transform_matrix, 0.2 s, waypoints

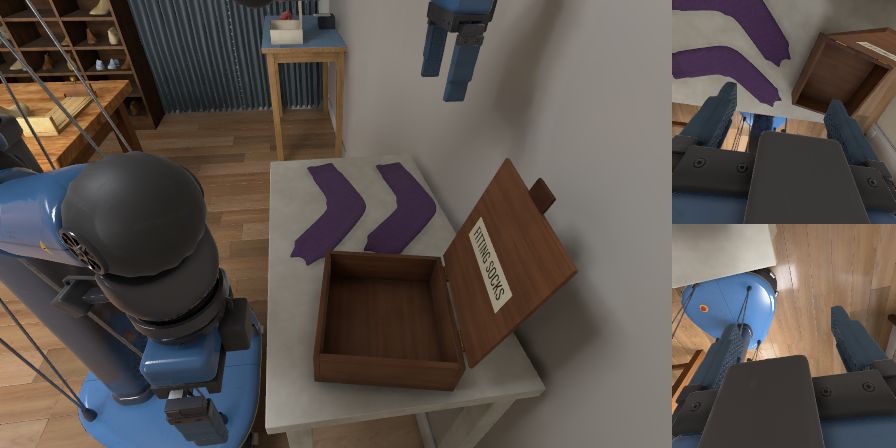R 315 -378 182, 0 0 -100, 0 -100 0, 94. L 637 -42 366, 0 0 -100, 0 -100 0, 94. Base. Camera 414 -550 539, 10 74 -66, 99 -11 1
right matrix: 1.000 0.001 0.000 0.315 0.001 -1.000 -0.001 -0.378 0.000 0.001 -1.000 0.182; gripper: 0.094
left matrix: 1.000 0.000 -0.001 0.637 0.000 -1.000 0.001 -0.042 -0.001 -0.001 -1.000 0.366; gripper: 0.094
base: 0.000 0.000 0.000

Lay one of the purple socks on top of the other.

left matrix: 1.000 0.000 0.000 0.637 0.000 -1.000 0.000 -0.042 0.000 0.000 -1.000 0.366
base: 0.027 0.015 -0.041
